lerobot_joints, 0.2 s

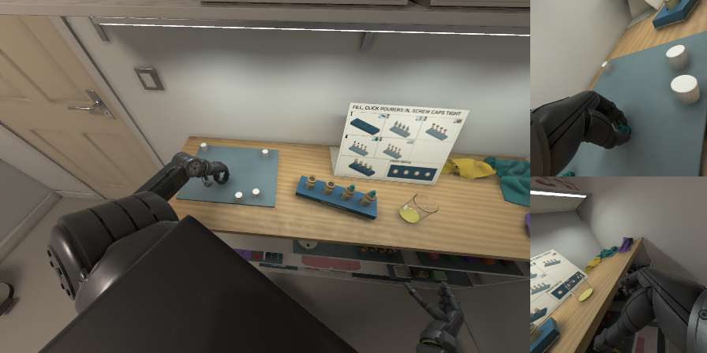R joints -35 28 -2 121 -42 -21 146, 411 -271 919, 77 54 -34, 57 -82 0, 81, tips 13 -10 103, 18 89 104, 4 90 105, -11 90 102, -24 88 86. L joints -30 40 26 112 51 -56 -8, 365 446 880, 0 0 -100, -100 4 0, 11, tips 13 -27 105, 20 -50 106, 5 -51 106, -8 -34 55, -18 -33 50. Torso joints 810. Base. Head 36 52. Camera 111 45 1473, 50 36 -79, 59 -81 0
{"right_j1.pos": -35.2, "right_j2.pos": 28.5, "right_j3.pos": -1.6, "right_j4.pos": 121.2, "right_j5.pos": -42.3, "right_j6.pos": -20.8, "right_j7.pos": 146.5, "right_grip.pos": 100, "right_thumb_x.pos": 12.6, "right_thumb_y.pos": -10.2, "right_thumb_z.pos": 102.9, "right_index_x.pos": 17.8, "right_index_y.pos": 89.0, "right_index_z.pos": 104.3, "right_middle_x.pos": 3.7, "right_middle_y.pos": 89.6, "right_middle_z.pos": 105.3, "right_ring_x.pos": -11.1, "right_ring_y.pos": 89.8, "right_ring_z.pos": 102.1, "right_little_x.pos": -23.6, "right_little_y.pos": 87.7, "right_little_z.pos": 85.8, "left_j1.pos": -30.1, "left_j2.pos": 39.9, "left_j3.pos": 26.3, "left_j4.pos": 111.5, "left_j5.pos": 51.1, "left_j6.pos": -56.3, "left_j7.pos": -8.4, "left_grip.pos": 13, "left_thumb_x.pos": 12.7, "left_thumb_y.pos": -27.2, "left_thumb_z.pos": 105.0, "left_index_x.pos": 19.8, "left_index_y.pos": -49.9, "left_index_z.pos": 105.8, "left_middle_x.pos": 5.0, "left_middle_y.pos": -51.2, "left_middle_z.pos": 106.1, "left_ring_x.pos": -8.1, "left_ring_y.pos": -34.2, "left_ring_z.pos": 55.1, "left_little_x.pos": -17.7, "left_little_y.pos": -32.6, "left_little_z.pos": 49.8, "t1.pos": 810.3, "forward.pos": 0.0, "left.pos": 0.0, "turn_left.pos": 0.0, "pan.pos": 35.9, "tilt.pos": 52.2}

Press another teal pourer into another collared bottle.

{"right_j1.pos": -35.2, "right_j2.pos": 28.5, "right_j3.pos": -1.6, "right_j4.pos": 121.2, "right_j5.pos": -42.3, "right_j6.pos": -20.8, "right_j7.pos": 146.5, "right_grip.pos": 100, "right_thumb_x.pos": 12.6, "right_thumb_y.pos": -10.2, "right_thumb_z.pos": 102.9, "right_index_x.pos": 17.7, "right_index_y.pos": 89.0, "right_index_z.pos": 104.3, "right_middle_x.pos": 3.7, "right_middle_y.pos": 89.8, "right_middle_z.pos": 105.3, "right_ring_x.pos": -11.0, "right_ring_y.pos": 89.7, "right_ring_z.pos": 102.2, "right_little_x.pos": -23.6, "right_little_y.pos": 87.8, "right_little_z.pos": 85.9, "left_j1.pos": -30.1, "left_j2.pos": 39.9, "left_j3.pos": 26.3, "left_j4.pos": 111.5, "left_j5.pos": 51.1, "left_j6.pos": -56.3, "left_j7.pos": -8.4, "left_grip.pos": 0, "left_thumb_x.pos": 12.6, "left_thumb_y.pos": -28.2, "left_thumb_z.pos": 104.0, "left_index_x.pos": 19.8, "left_index_y.pos": -43.9, "left_index_z.pos": 104.8, "left_middle_x.pos": 5.0, "left_middle_y.pos": -50.2, "left_middle_z.pos": 105.1, "left_ring_x.pos": -8.1, "left_ring_y.pos": -34.2, "left_ring_z.pos": 54.7, "left_little_x.pos": -17.2, "left_little_y.pos": -32.7, "left_little_z.pos": 49.0, "t1.pos": 810.3, "forward.pos": -0.1, "left.pos": 0.0, "turn_left.pos": 0.0, "pan.pos": 35.8, "tilt.pos": 52.1}
